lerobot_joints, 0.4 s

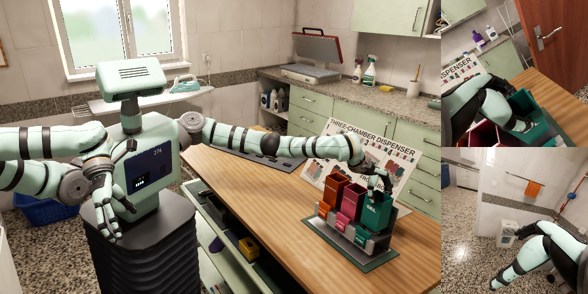R joints 11 126 36 144 -119 100 -78, 350 -262 339, 43 20 -88, 59 -80 11, 81, tips 13 -10 103, 18 89 104, 3 90 105. L joints 74 42 -28 55 57 -105 116, 706 367 205, 31 -14 -94, -42 -91 0, 48, tips 15 -5 104, 18 -66 105, 3 -66 105. Torso joints 272. Base. Camera 853 -536 760, -59 69 -43, 77 64 -3
{"right_j1.pos": 10.8, "right_j2.pos": 126.1, "right_j3.pos": 35.9, "right_j4.pos": 144.1, "right_j5.pos": -119.2, "right_j6.pos": 100.0, "right_j7.pos": -78.0, "right_grip.pos": 100, "right_thumb_x.pos": 12.6, "right_thumb_y.pos": -10.3, "right_thumb_z.pos": 103.3, "right_index_x.pos": 17.8, "right_index_y.pos": 89.0, "right_index_z.pos": 104.3, "right_middle_x.pos": 3.4, "right_middle_y.pos": 89.6, "right_middle_z.pos": 105.3, "left_j1.pos": 73.8, "left_j2.pos": 42.0, "left_j3.pos": -28.2, "left_j4.pos": 55.4, "left_j5.pos": 56.8, "left_j6.pos": -105.1, "left_j7.pos": 115.7, "left_grip.pos": 59, "left_thumb_x.pos": 15.2, "left_thumb_y.pos": -5.5, "left_thumb_z.pos": 104.4, "left_index_x.pos": 17.8, "left_index_y.pos": -66.2, "left_index_z.pos": 105.4, "left_middle_x.pos": 3.2, "left_middle_y.pos": -65.6, "left_middle_z.pos": 105.1, "t1.pos": 272.4, "forward.pos": 0.0, "left.pos": 0.0, "turn_left.pos": 0.0}

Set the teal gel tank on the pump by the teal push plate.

{"right_j1.pos": 10.7, "right_j2.pos": 126.1, "right_j3.pos": 36.0, "right_j4.pos": 144.0, "right_j5.pos": -119.2, "right_j6.pos": 99.9, "right_j7.pos": -77.9, "right_grip.pos": 100, "right_thumb_x.pos": 12.6, "right_thumb_y.pos": -10.3, "right_thumb_z.pos": 103.3, "right_index_x.pos": 17.8, "right_index_y.pos": 89.0, "right_index_z.pos": 104.3, "right_middle_x.pos": 3.4, "right_middle_y.pos": 89.6, "right_middle_z.pos": 105.3, "left_j1.pos": 71.8, "left_j2.pos": 41.8, "left_j3.pos": -28.4, "left_j4.pos": 56.3, "left_j5.pos": 55.7, "left_j6.pos": -103.5, "left_j7.pos": 116.0, "left_grip.pos": 41, "left_thumb_x.pos": 15.4, "left_thumb_y.pos": -13.5, "left_thumb_z.pos": 103.8, "left_index_x.pos": 17.8, "left_index_y.pos": -62.2, "left_index_z.pos": 105.1, "left_middle_x.pos": 3.4, "left_middle_y.pos": -60.9, "left_middle_z.pos": 104.2, "t1.pos": 272.4, "forward.pos": 0.1, "left.pos": -0.1, "turn_left.pos": 0.0}
